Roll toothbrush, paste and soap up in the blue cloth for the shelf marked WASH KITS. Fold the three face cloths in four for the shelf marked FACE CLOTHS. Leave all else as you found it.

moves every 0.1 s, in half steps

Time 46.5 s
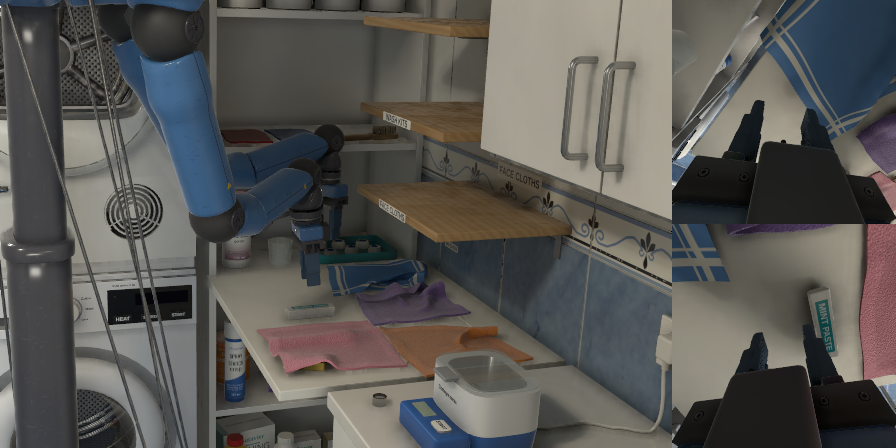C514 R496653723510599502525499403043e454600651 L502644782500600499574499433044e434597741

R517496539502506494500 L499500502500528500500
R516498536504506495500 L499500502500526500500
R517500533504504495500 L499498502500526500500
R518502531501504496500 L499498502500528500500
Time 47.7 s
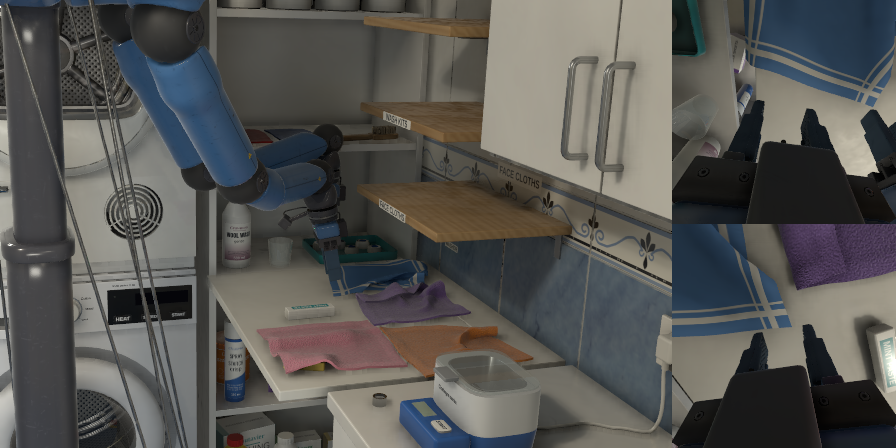C514 R508657744520598503515499401043e463586671 L501644783500600499520499402044e435597742

R510504514 L499498502500510500500
R505502506503500499500 L498498499500506500500
hold
hold
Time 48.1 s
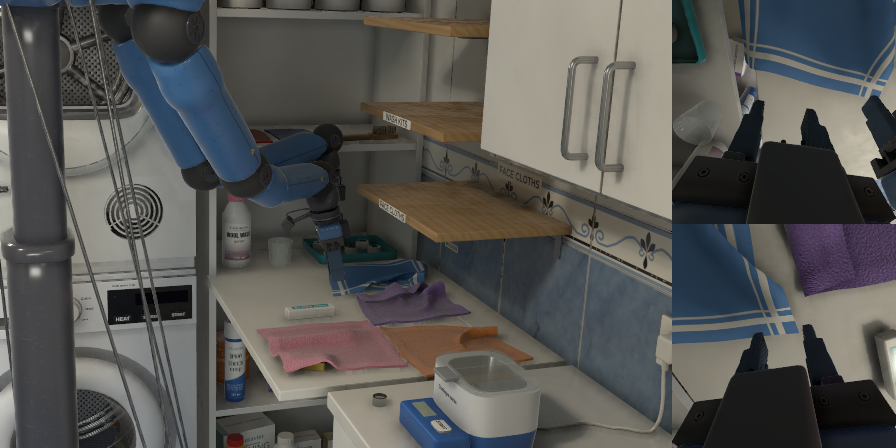C514 R510658745521598504515500401043e464584673 L501644784500600499515499401044e434597742

L500500500
hold
R502504501
R504510501500498500500
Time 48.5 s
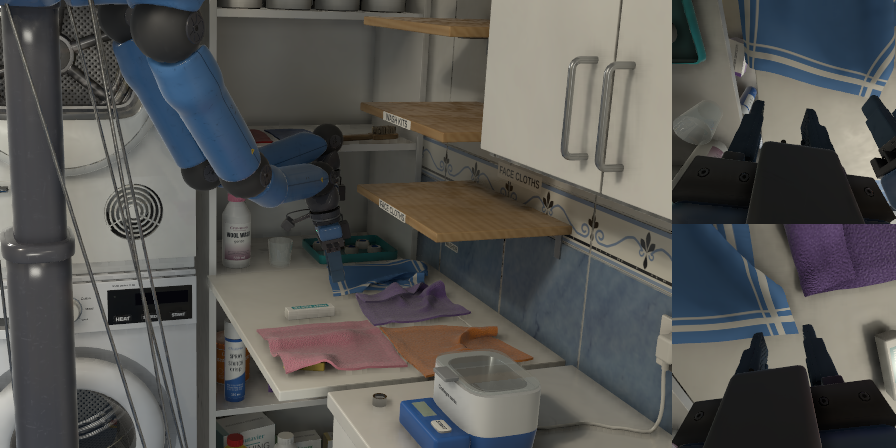C514 R510659745521598504515500401043e464584673 L501644784500600499515499401044e435597742

R508516500500494500500
R510522501500492500500
R510524501500492500500
R508522502500492500500
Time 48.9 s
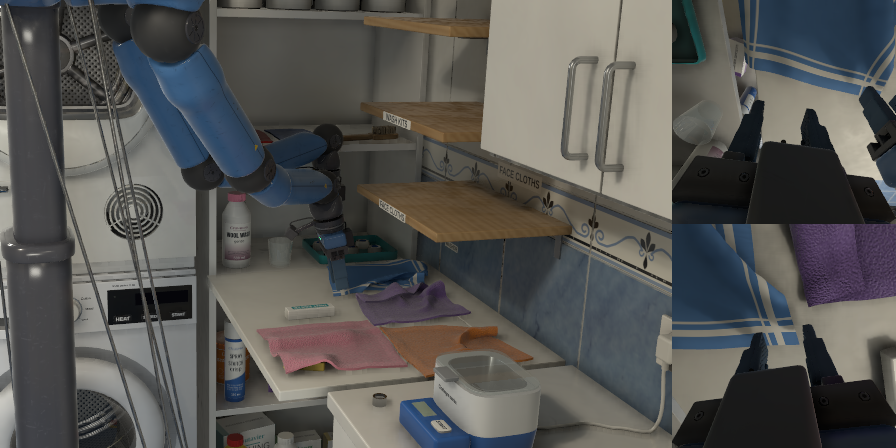C514 R512663746520598505521500402043e466582674 L501644784500600499515499401044e435597742

R506518502500494500500
R504512499500496500500
hold
R500500500
R500500500
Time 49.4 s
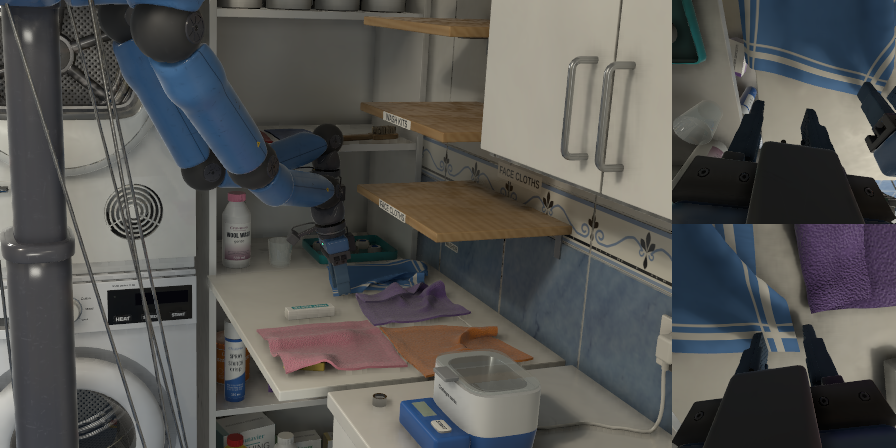C514 R513666746520598505524500403043e467581676 L501644784500600499515499401044e435597742

hold
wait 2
R500502500
hold
hold
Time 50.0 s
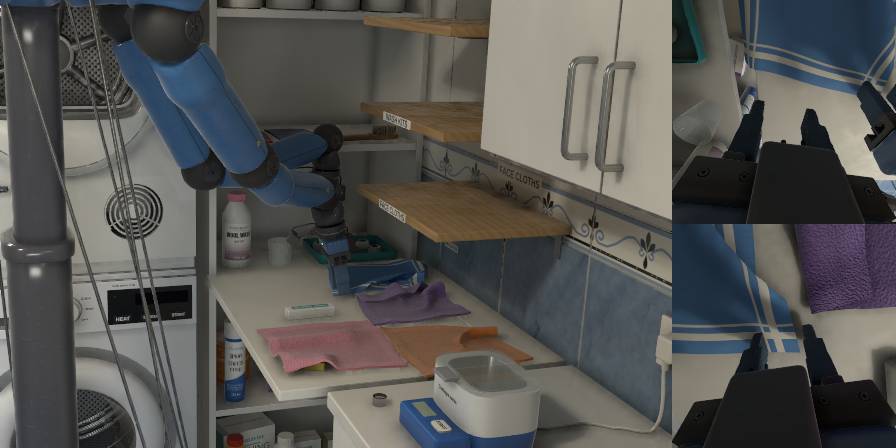C514 R513666746520598505524500403043e467580676 L501644784500600499515499401044e435597742

hold
R500502500
hold
R500502500
hold
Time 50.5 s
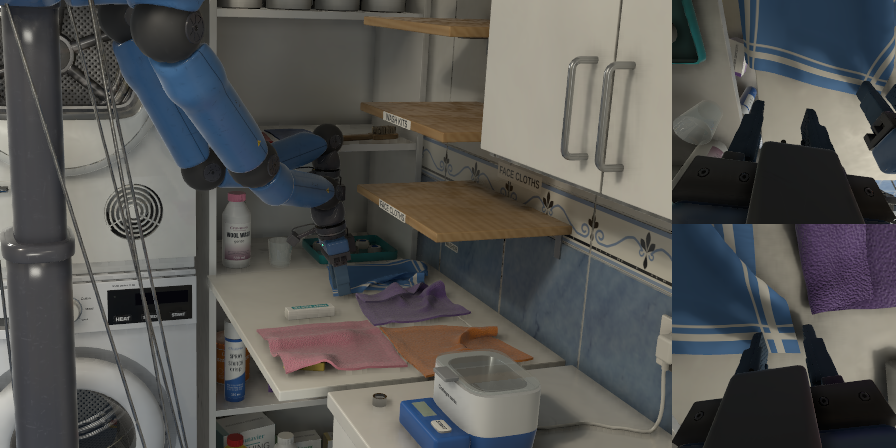C514 R513666746520598505524500403043e467580676 L501644784500600499515499401044e435597742

R498500499500500500495
hold
R500502500
hold
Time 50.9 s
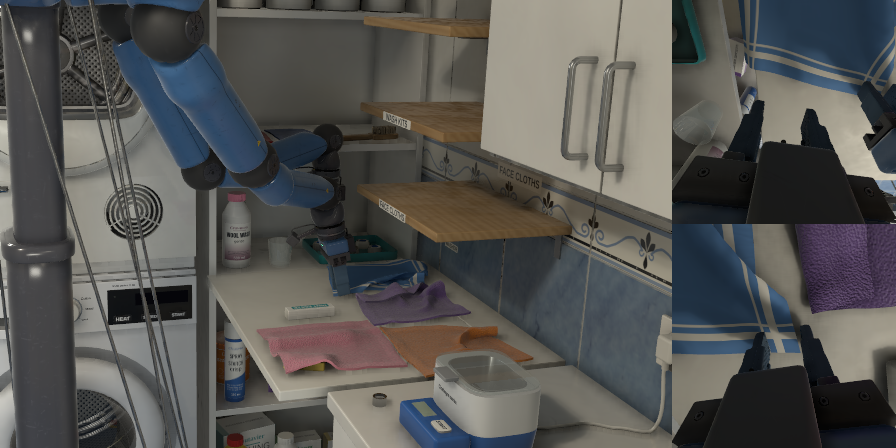C514 R513667746520598505524500403038e467580676 L501644784500600499515499401044e435597742

R500500500500500500494
R501502498
R501502498500500500495
R500502500
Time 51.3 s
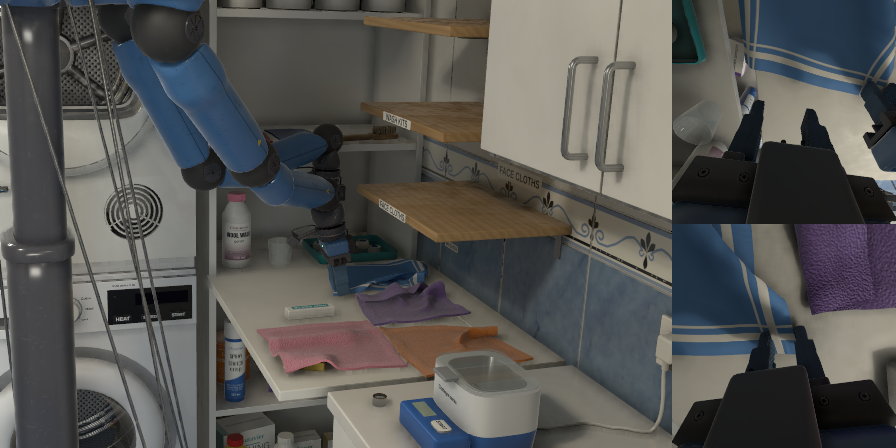C514 R513667746520598505524500403027e467580676 L501644784500600499515499401044e435597742

hold
R500502500
R500504500500500500494
hold
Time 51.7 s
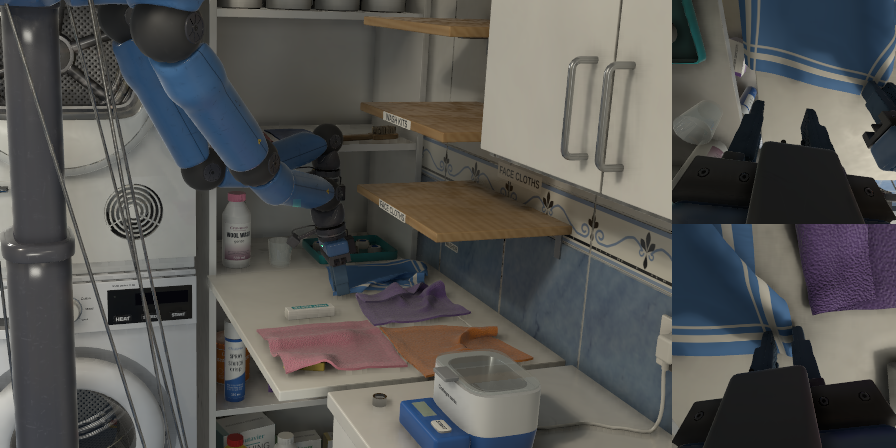C514 R513667746520598505524500403021e468579677 L501644784500600499515499401044e435597742

hold
hold
R499504497500500500495
hold
R501502498498500499495
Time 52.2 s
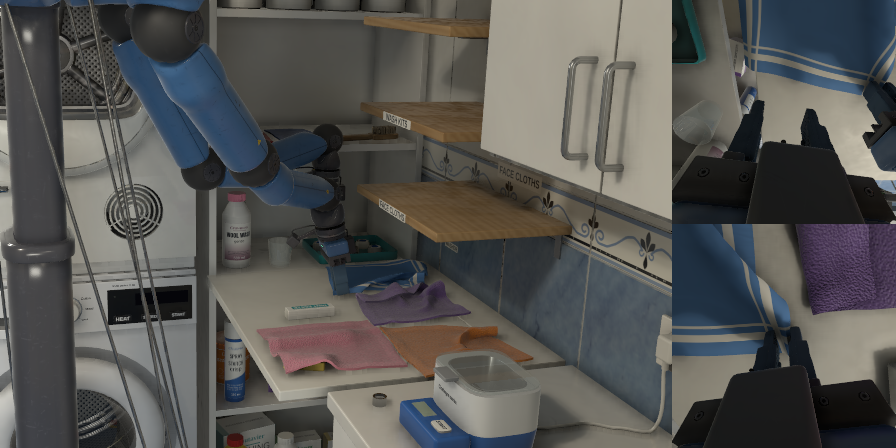C514 R513667746520598506524501403016e467580677 L501644784500600499515499401044e435597742

hold
R498504499500500500500
hold
R501502498500500500497
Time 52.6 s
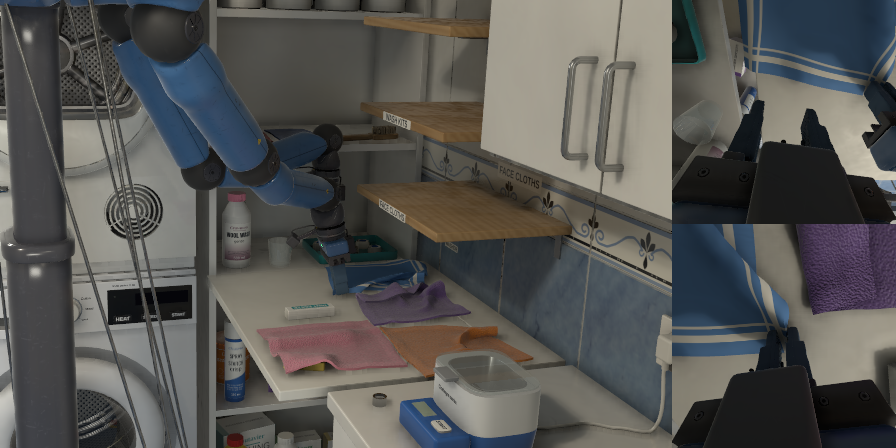C514 R513667746520598505523500403011e467579677 L501644784500600499515499401044e435597742

hold
R500502500500500500495
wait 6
R501504498
hold
hold
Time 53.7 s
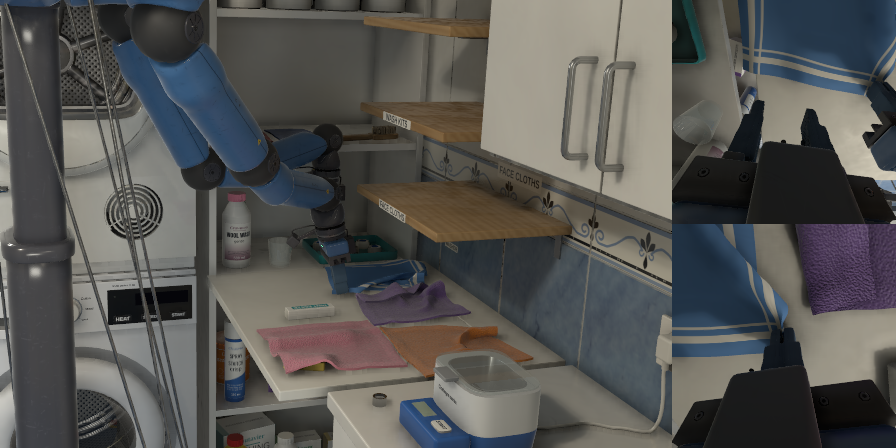C514 R513667746520598506524501403003e467579677 L501644784500600499515499401044e435597742

R495496496
R492490493
R485486487500502500500
R479484481500504500500
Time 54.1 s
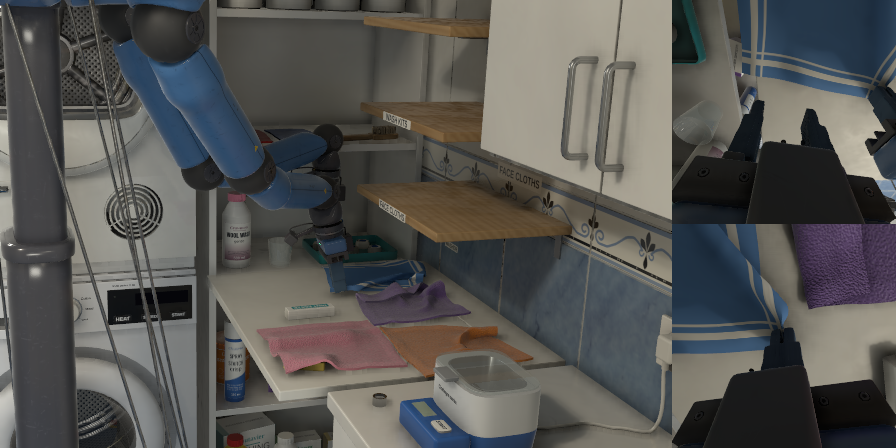C514 R512666745520598505523501403003e465584673 L501644784500600499515499401044e435597742

R472490475500506500500
R472496470500510500500
R470500468498512499500
R471502466498510499500
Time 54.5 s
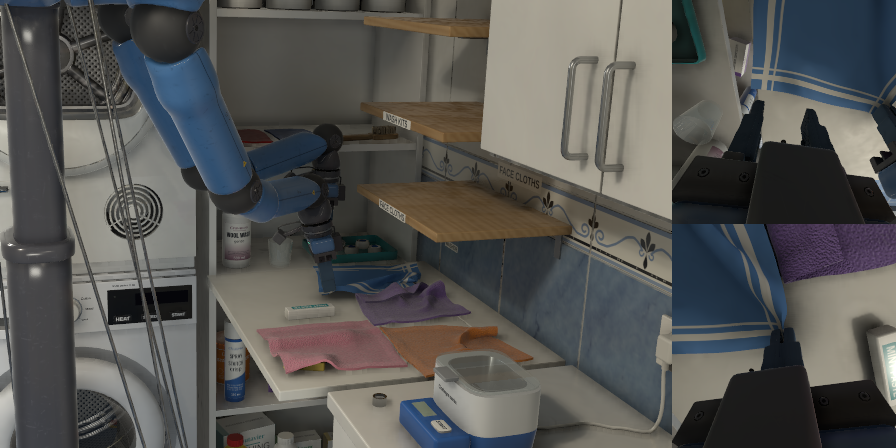C514 R506664739521598504517501402003e459591665 L501644784500600499515499401044e435597742

R470502461499510502500
R469502459499512502500
R468502461500512500500
R470502461500510500500
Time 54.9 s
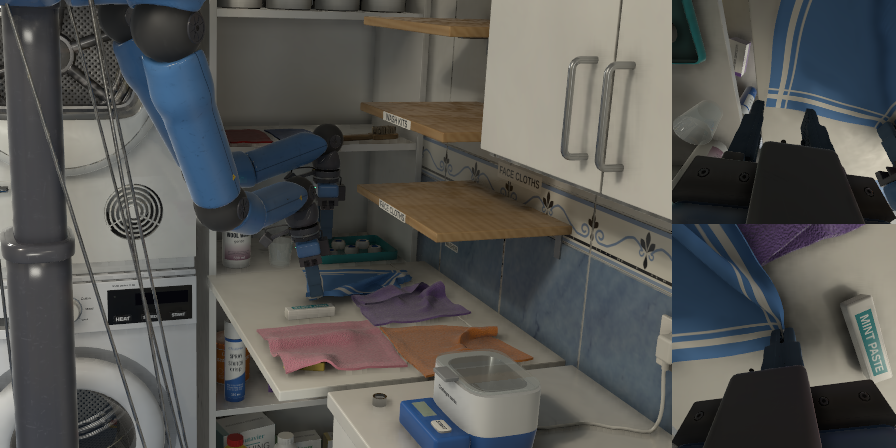C514 R498664730521598502508500400003e454597656 L501644784500600499515499401044e435597742

R476502469500506500500
R485502481500504500500
R493500489
hold
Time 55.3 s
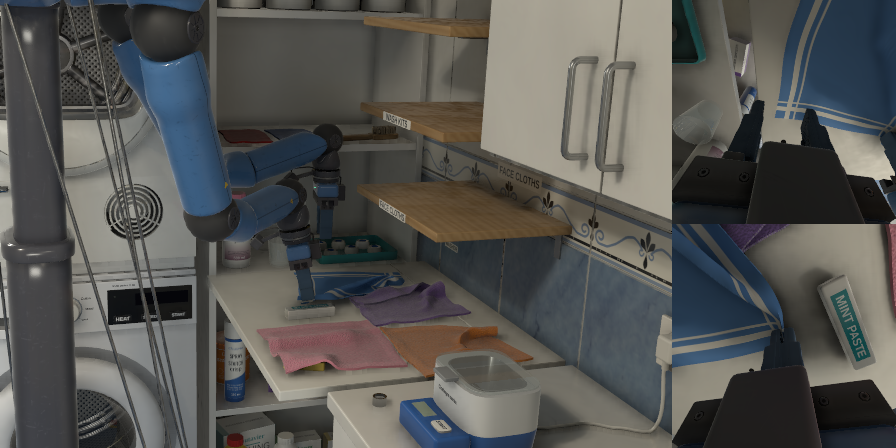C514 R494664725521598502505501400003e451600651 L501644784500600499515499401044e435597742

hold
hold
hold
L495506496
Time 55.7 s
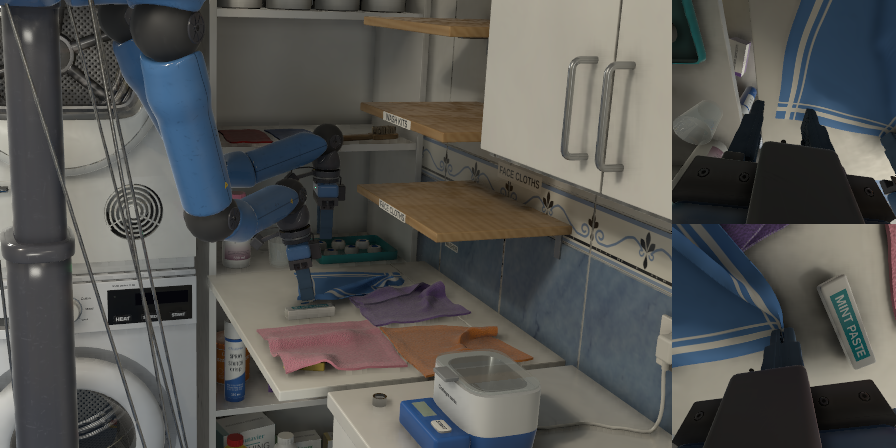C514 R494664725521598501505500400003e451600651 L501644784500600499515499401044e435597742

L489512494500498500500
L483522495500496500500
L477530493500496500500
L472536489500496500500
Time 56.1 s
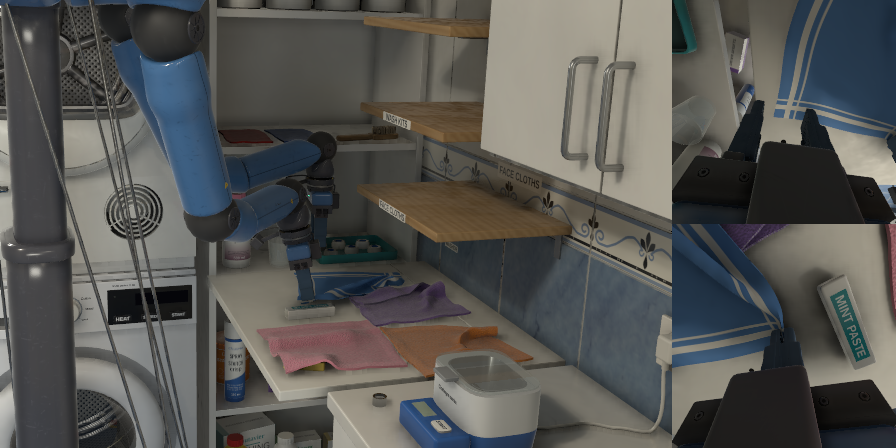C514 R494664725521598501505500400003e451600651 L498649782500600499517499401044e431599740

L470536488500494500500
L472536489502494501500
L474532490502496501500
L482524492501498498500
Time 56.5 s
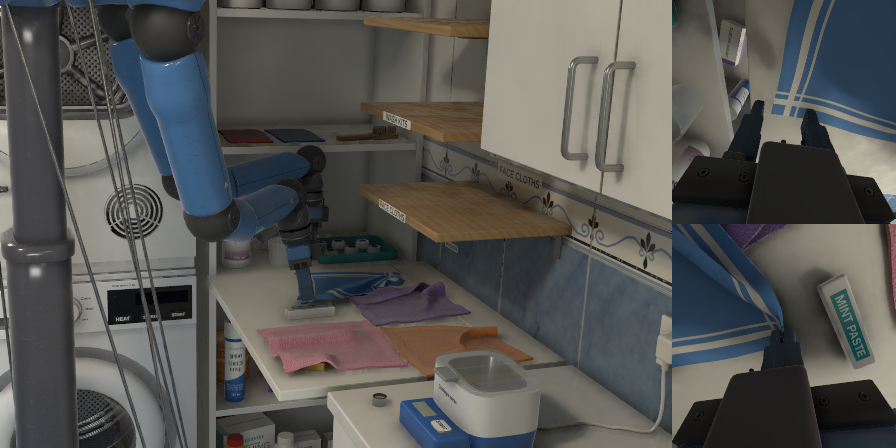C514 R494664725521598502505500400003e451600651 L491657780500600500521500402044e425602736

L487516496500498500500
L492508498500498500500
hold
hold
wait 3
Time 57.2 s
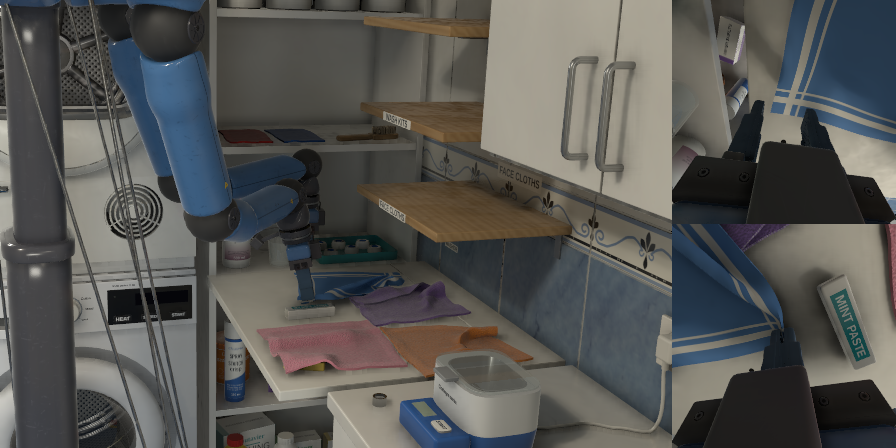C514 R494664725521598501505500400003e451600651 L490659779500600500522500402044e423602735

L499498497
L499498496
hold
hold
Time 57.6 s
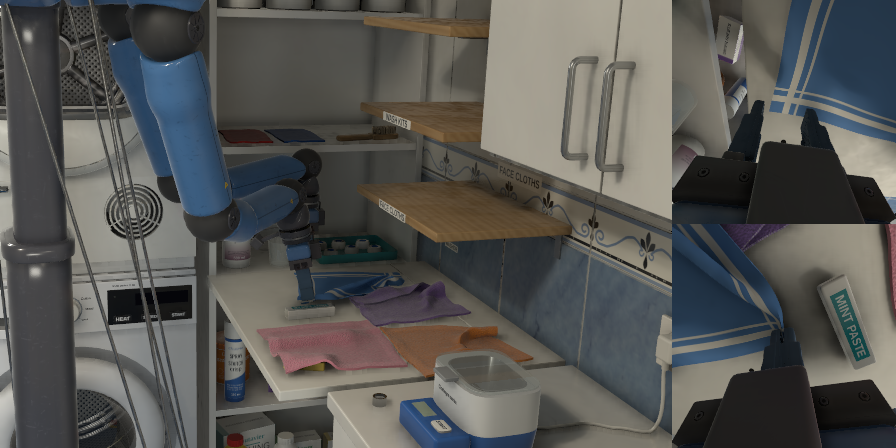C514 R494664725521598501505500400003e451600651 L490659779500600500522500402044e423603735

L500504500
L498510499
L498516499
L498520499
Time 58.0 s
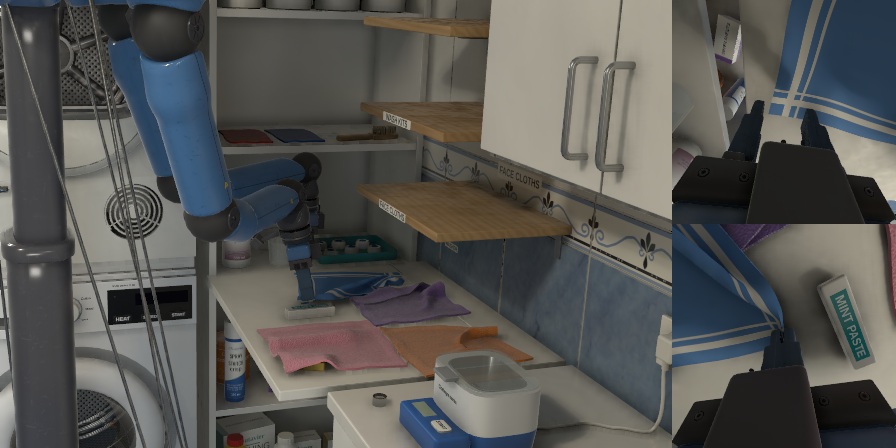C514 R494664725521598501505500400003e451600651 L489661779500600500522500402044e423603735

L500522500
L500522500
L500518500
L500512500
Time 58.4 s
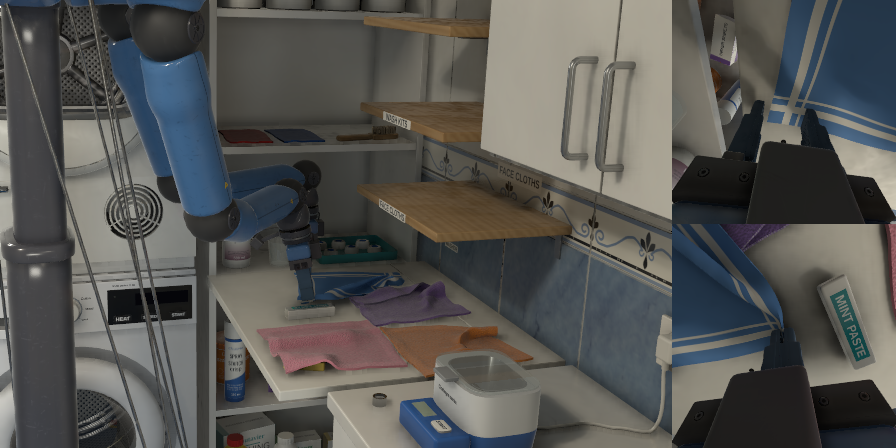C514 R494664725521598501505500400003e451600651 L489665779500600500522500402044e423603735

hold
L500500500
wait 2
L500502500
hold
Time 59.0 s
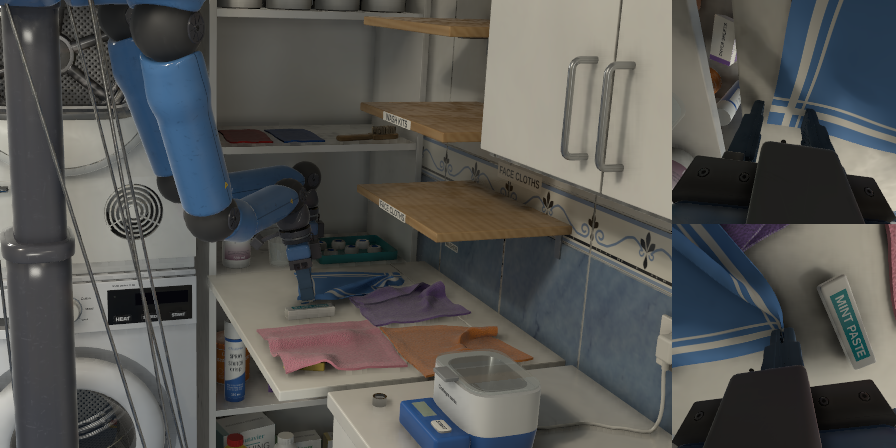C514 R494664725521598501505500400003e451600651 L489666779500600500522500402044e423603735

L500502500
L500502500
L500504500
hold
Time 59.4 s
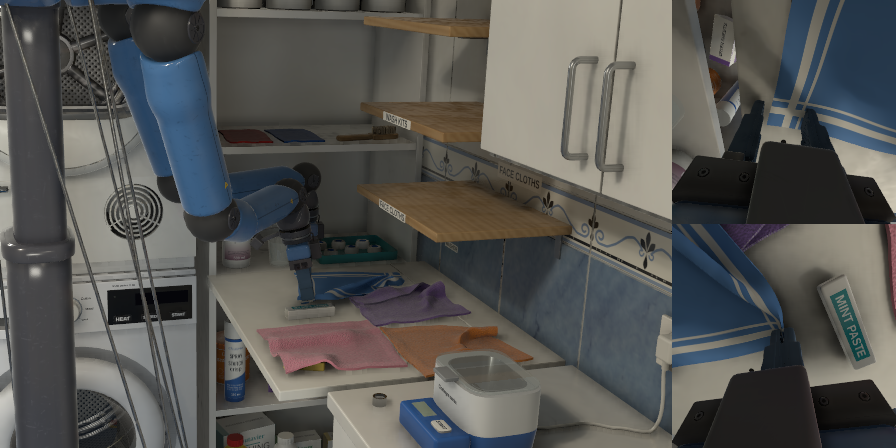C514 R494664725521598501505500400003e451600651 L489667779500600500522500402044e423603735

L498504499
hold
L500504500
L500504500
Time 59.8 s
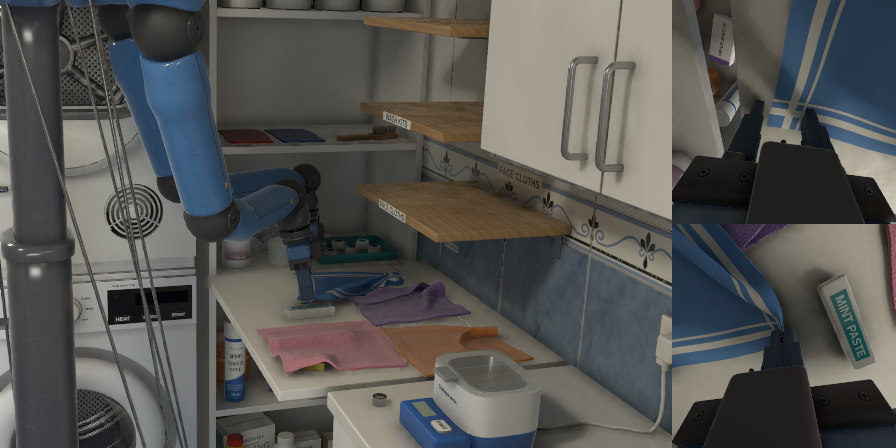C514 R494664725521598501505500400003e451600651 L489667779500600500522500402044e423603735

L500504500500500500494
hold
hold
hold
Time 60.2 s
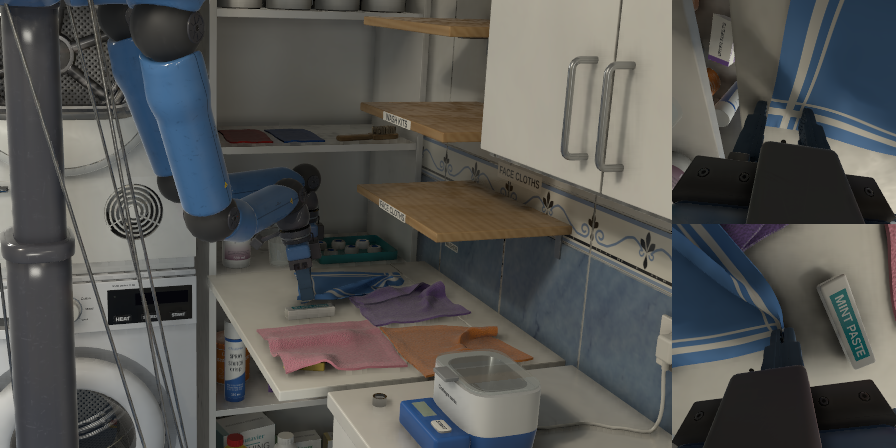C514 R494664725521598502505501400003e451600651 L489668779500600499522499402038e423603735

L500506500500500500494
hold
L499504502
hold
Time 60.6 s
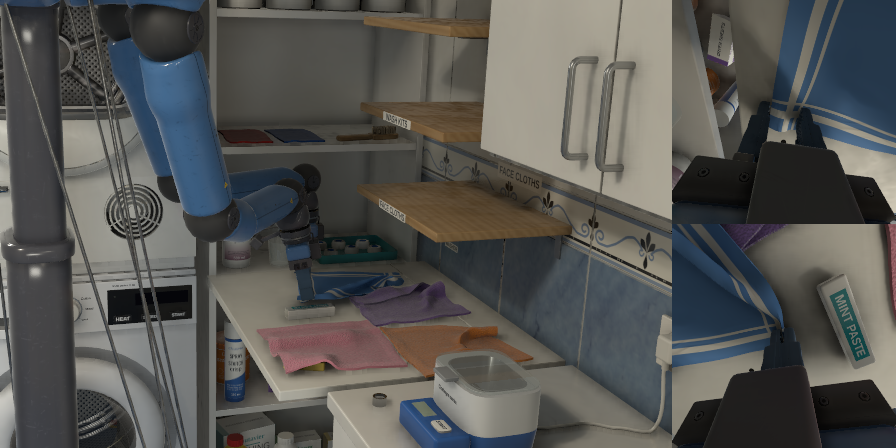C514 R494664725521598502505501400003e451600651 L489668779500600499522499402033e423602735

L499504502502500501494
hold
L497506501
hold
L499506502500500500495
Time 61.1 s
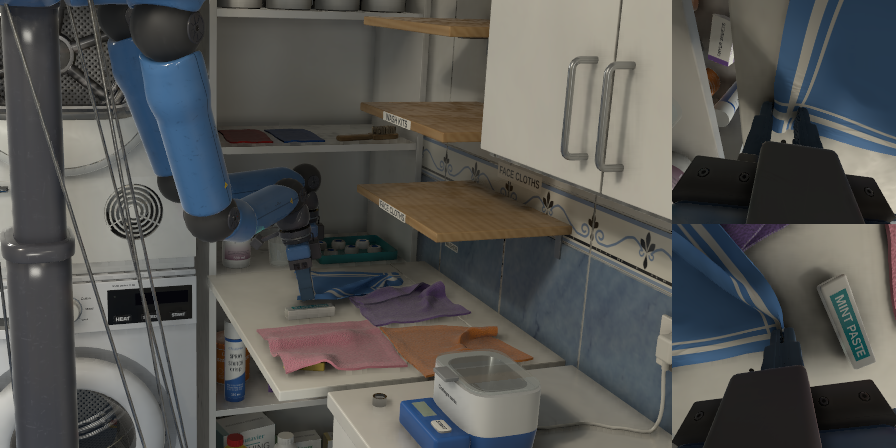C514 R494664725521598502505501400003e451600651 L489668779500600499522499402027e423602735

hold
hold
L499504502
L499504502502500501493
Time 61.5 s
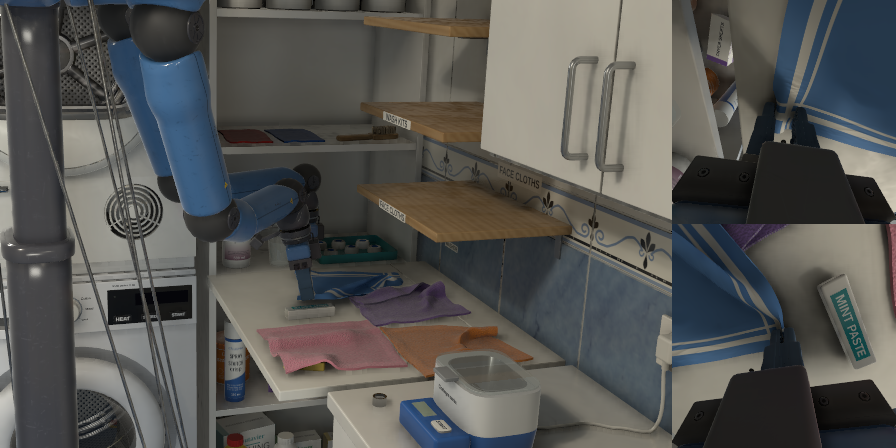C514 R494664725521598502505501400003e451600651 L489668778500600499522499402016e423602735

hold
L497506503
R501502498498502499500
L499504504502500501494
R500500500
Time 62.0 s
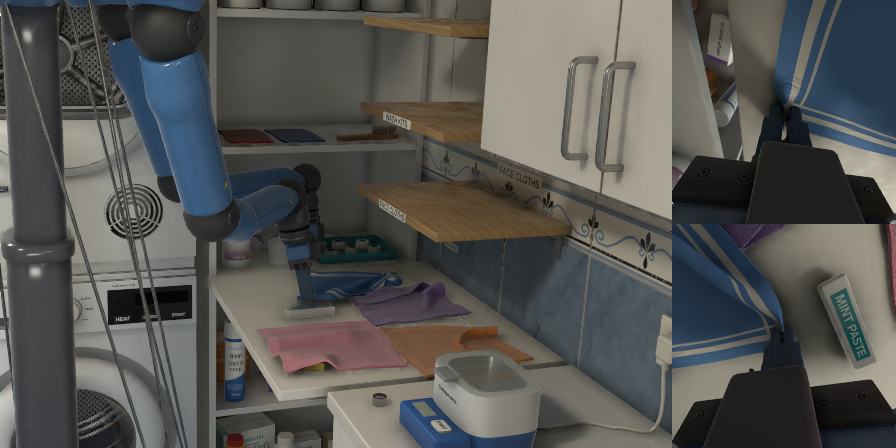C514 R494664725521598502505501400003e451600651 L489668778500600499522499402010e423602735

hold
hold
L497506501502500501497
hold
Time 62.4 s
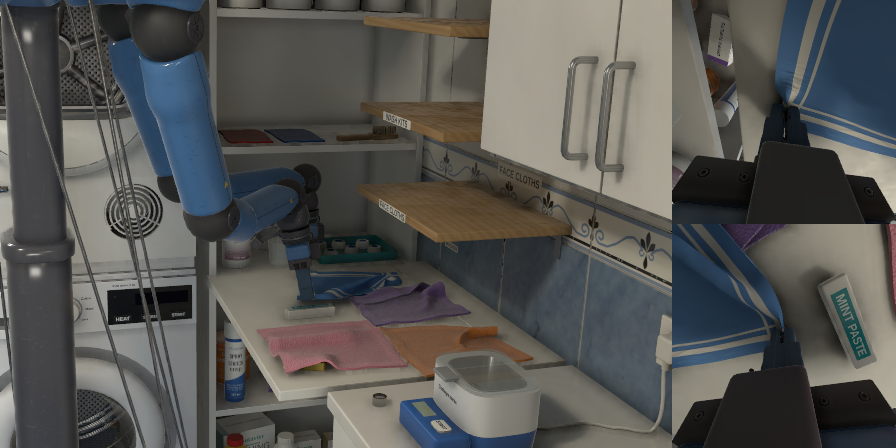C514 R494664725521598501505501400003e451600651 L489667778500600499522499402007e423602735

L499504504
hold
hold
L497506501
hold
L497504501
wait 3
L499506504
hold
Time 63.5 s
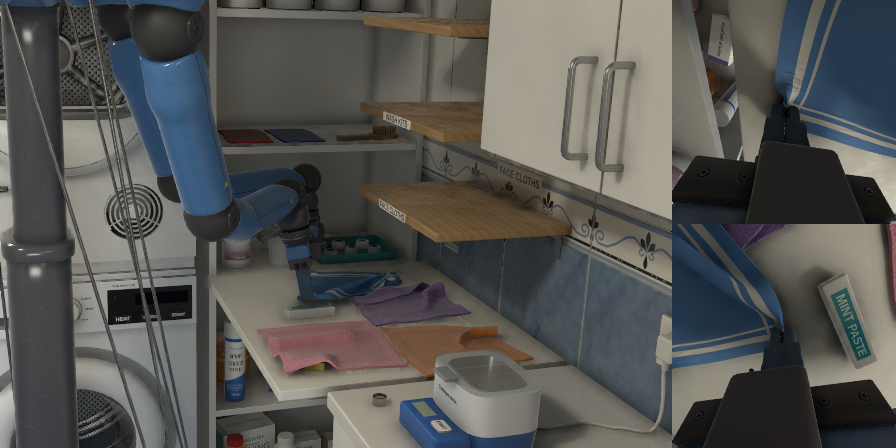C514 R494664725521598501505500400003e451600651 L489668778500600499522499402006e423602735

hold
hold
L497504501
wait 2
L497506501
hold
L499506504502500501495
hold
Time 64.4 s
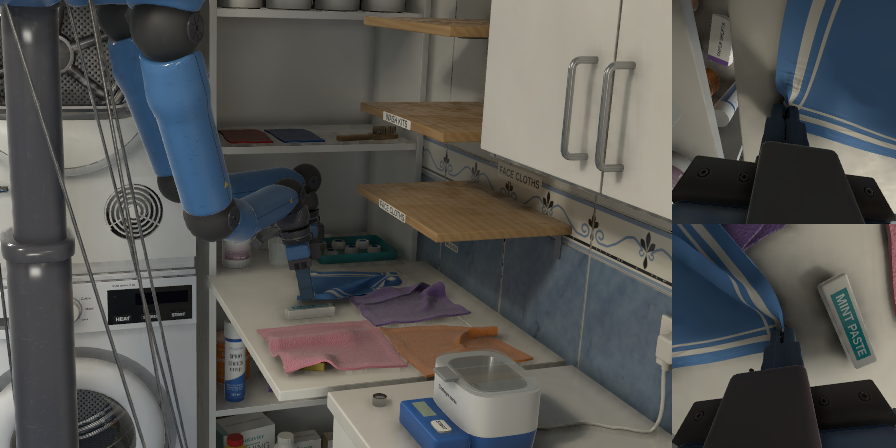C514 R494664725521598501505501400003e451600651 L489668778500600499522499402005e423602735

hold
hold
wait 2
L497504503
hold
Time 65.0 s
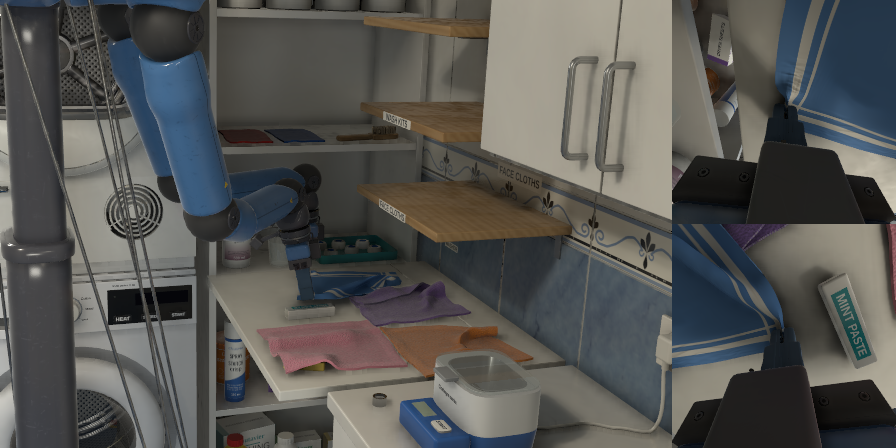C514 R494664725521598502505501400003e451600651 L489668778500600499522499402002e423603735

L499506504
hold
hold
hold
R506496500500498500500 L497498503
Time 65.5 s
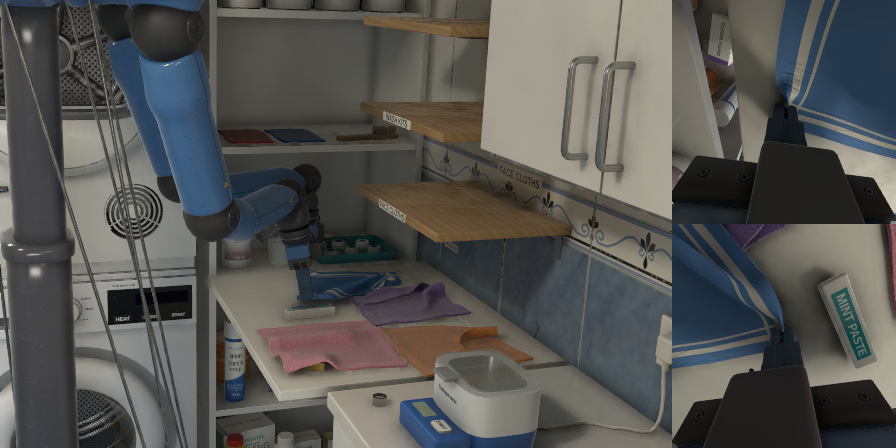C514 R494664725521598502505501400003e451600651 L489668778500600499522499402002e423602735

R511488504501494498500 L495488503501498498500
R517476507499490496500 L493472502501496496500
R520464510499488496500 L493458502503496497500
R522456511502488494500 L495452503504496495500
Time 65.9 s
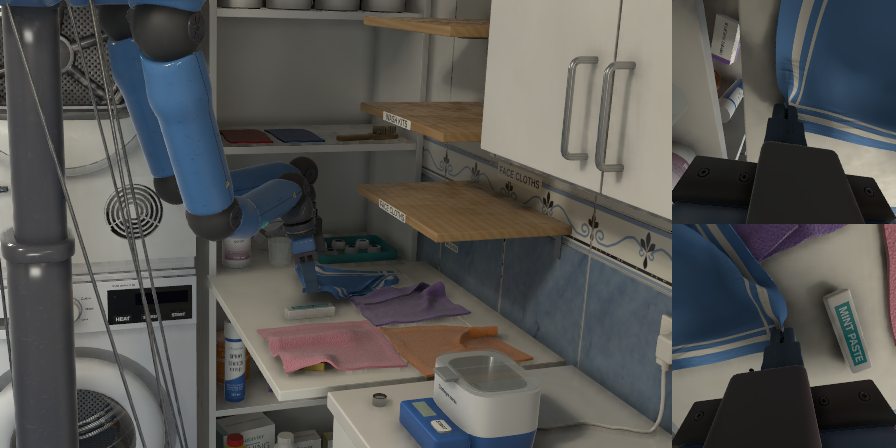C514 R497659727523597504512501401003e452600652 L488662779502600500524500403002e421603734

R522454511502488492500 L497450503505494491500
R520454509500490492500 L501448504504494489500
R518450508500492492500 L503448505504496487500
R518450510502492492500 L503448505504496487500
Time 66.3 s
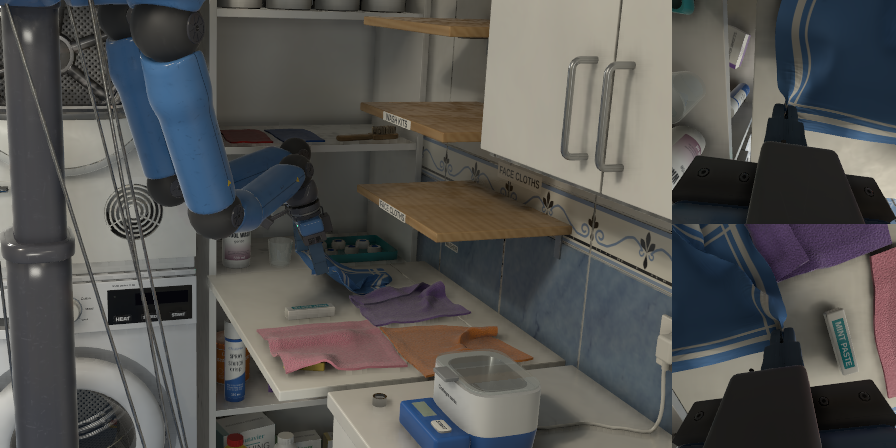C514 R501650729527596506519501402003e453599652 L488652779509600503527500404002e417604732

R517450507502492492500 L503448505504496487500
R515448507501492490500 L505446504504496487500
R515448507501492490500 L505446504506496487500
R513448506500492492500 L505448504506496487500
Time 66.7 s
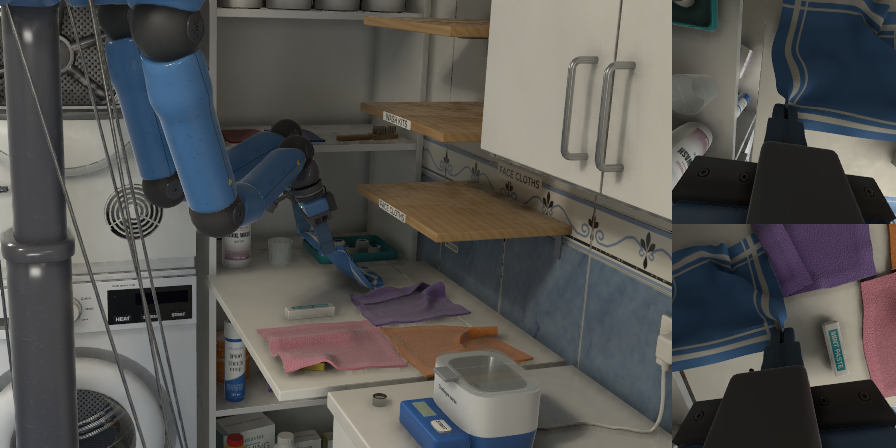C514 R505639731533594510525501403003e453599653 L489640780520598507530500405002e415605731

R515448505502494492500 L505448504504496487500
R515450507502494492500 L505448504504496489500
R513450506502496494500 L505448504503498490500
R511448504500498494500 L507446504503498490500
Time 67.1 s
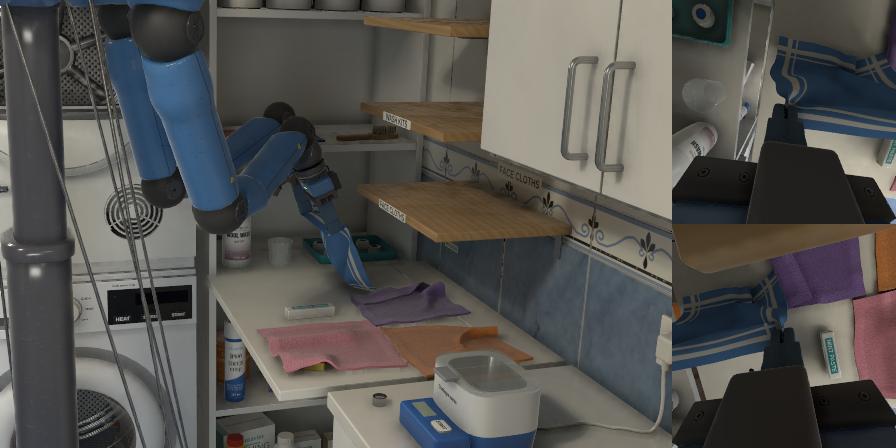C514 R508626732538592513530501405003e455597655 L490627781529595511533500405002e415605731

R513448504500496494500 L509446505503498490500
R513450506502496492500 L509448505503498490500
R511450504502498492500 L508448502503498490500
R511448504502498494500 L510448503503498490500
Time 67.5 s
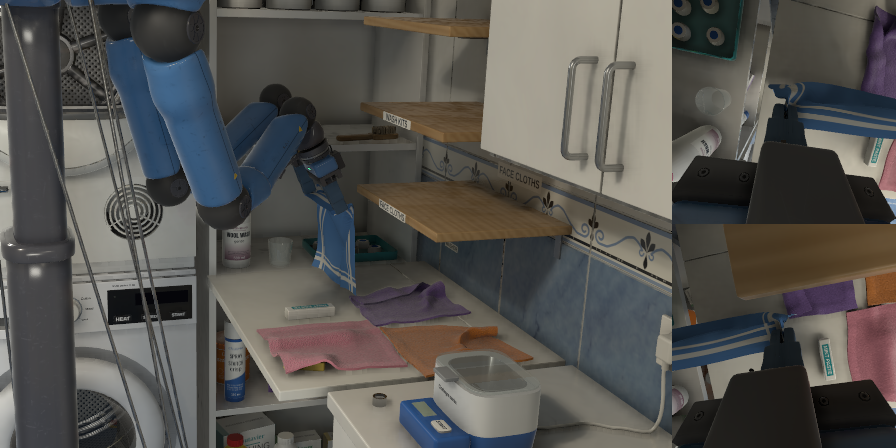C514 R511616733542590515532501405003e456596658 L492617782535593513534500406002e418604733

R511448504502496494500 L511448506503498490500
R510452503502496494500 L511450506503498490500
R507456504502498494500 L509456505504498493500
R508466502 L507468504504500495500
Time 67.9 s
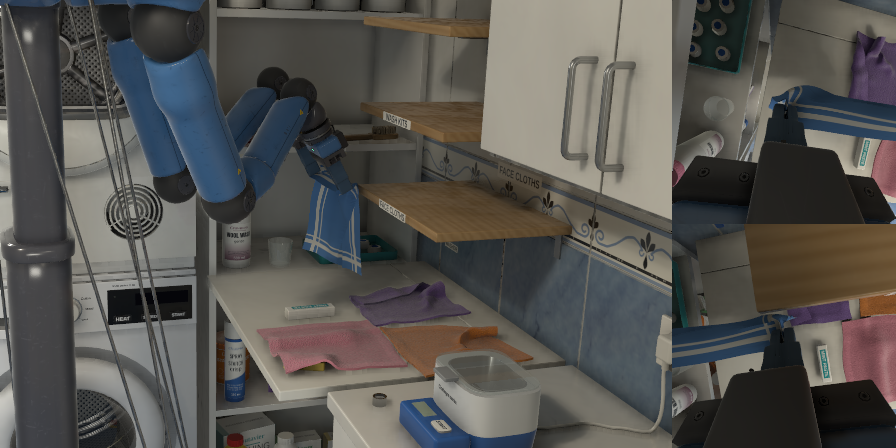C514 R513605734545587517534501406003e458594661 L494605782542590515535499406002e421603736

R504478501499498497500 L504478501501500496500
R502490501 L502488501
R500496500501500498500
hold
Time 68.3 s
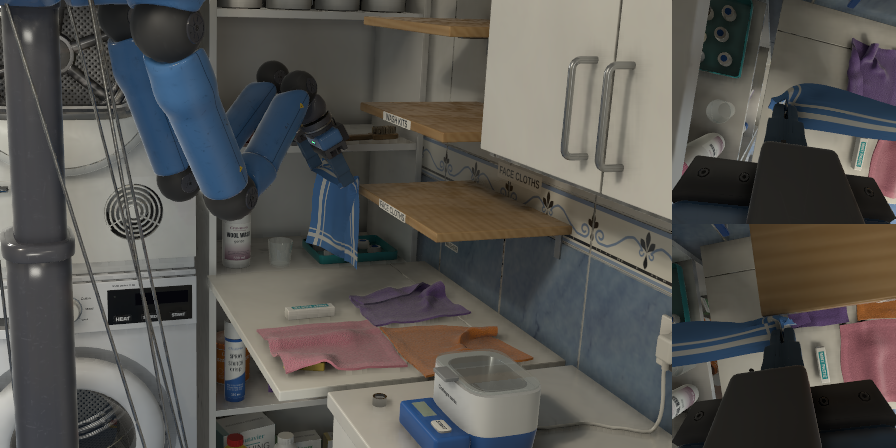C514 R514601734547587517535500406003e458593663 L495601783544589516535500406002e422602737

hold
hold
hold
hold
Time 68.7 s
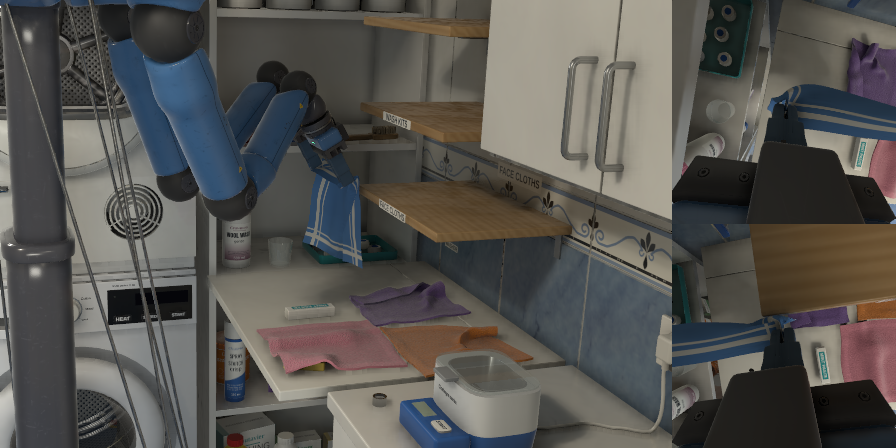C514 R514601734547586518535500406003e458593663 L495601783544589516535500406002e422602737

hold
hold
hold
hold
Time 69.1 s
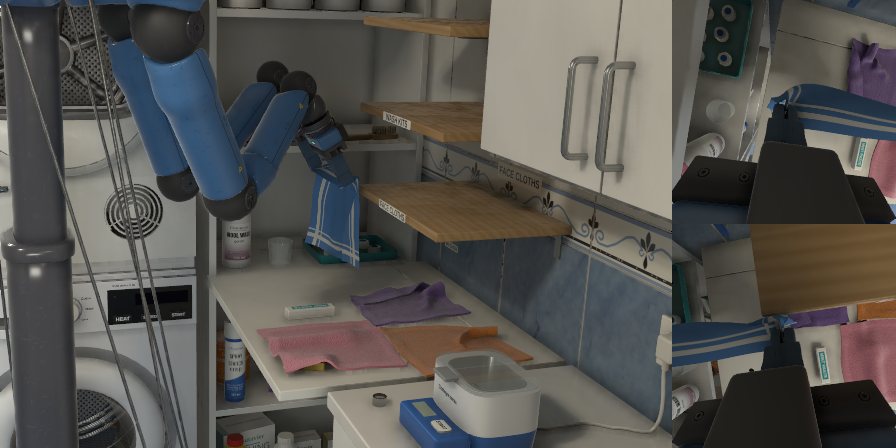C514 R514601734547587518535500406003e458593663 L495601783544589516535500406002e422602737

hold
hold
hold
hold
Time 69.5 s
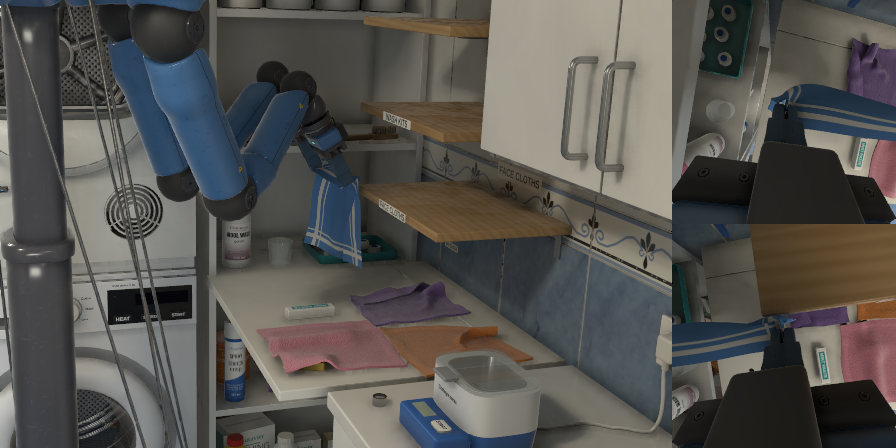C514 R514601734547587518535500406003e458593663 L495601783544589516535500406002e422602737

hold
hold
hold
hold
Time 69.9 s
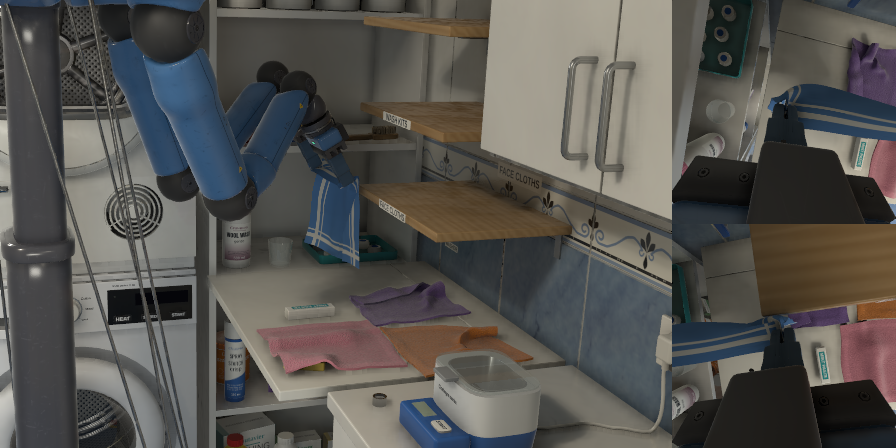C514 R514601734547587518535500406003e458593663 L495601783544589516535500406002e422602737

hold
hold
hold
hold
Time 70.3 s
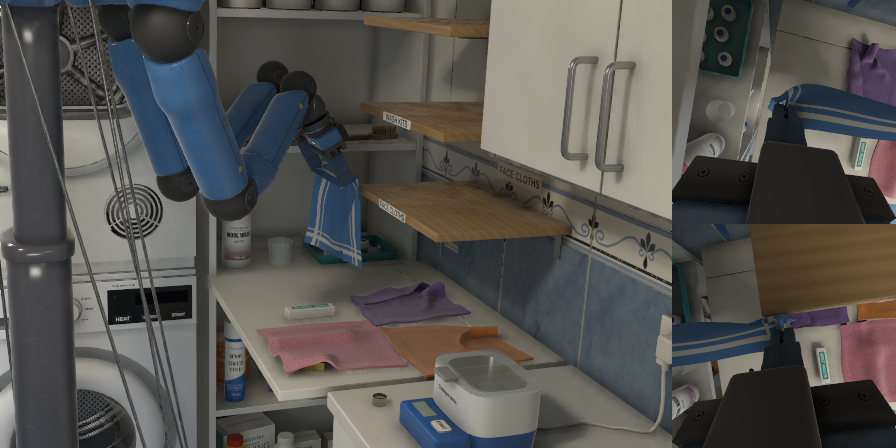C514 R514601734547587518535500406003e458593663 L495601783544589516535500406002e422602737

hold
hold
hold
hold
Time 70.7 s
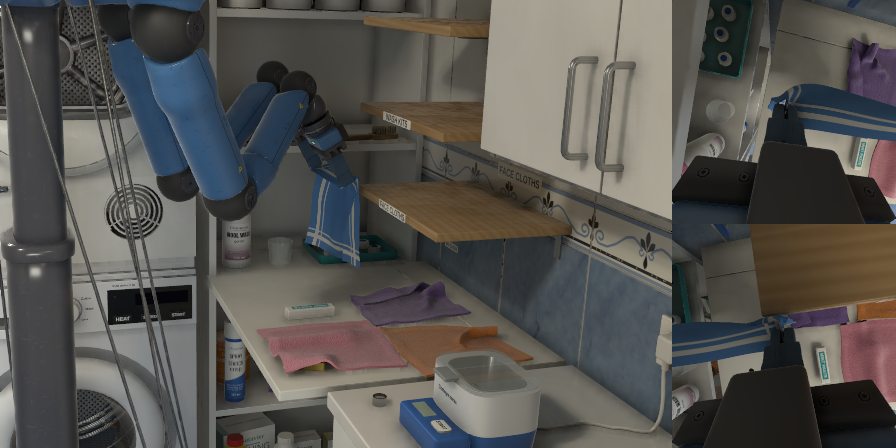C514 R514601734547587518535500406003e458593663 L495601783544589516535500406002e422602737

hold
hold
hold
hold
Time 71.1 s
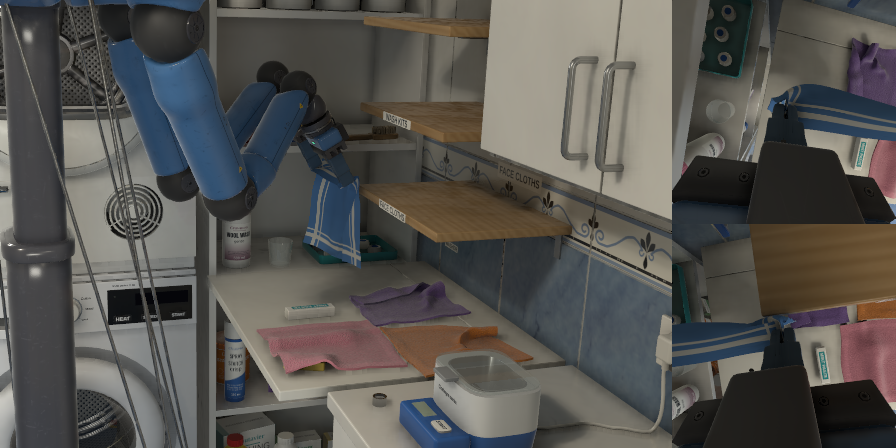C514 R514601734547587518535500406003e458593663 L495601783544589516535500406002e422602737

hold
hold
hold
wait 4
B499499500
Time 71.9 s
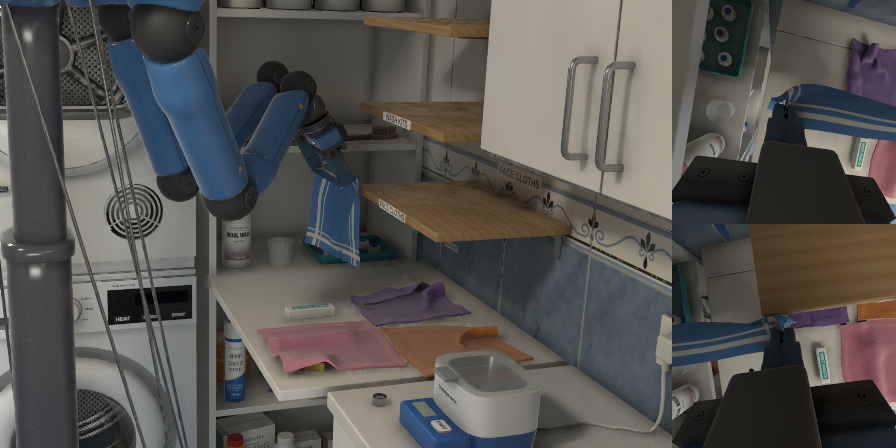C514 R514601734547587518535500406003e458593663 L495601783544589516535500406002e422602737

R504500501 L502500501 B498499500
R508500502 L508500502 B496500500
R511498504 L511498504 B494500500
R515498507 L515498507 B491500500
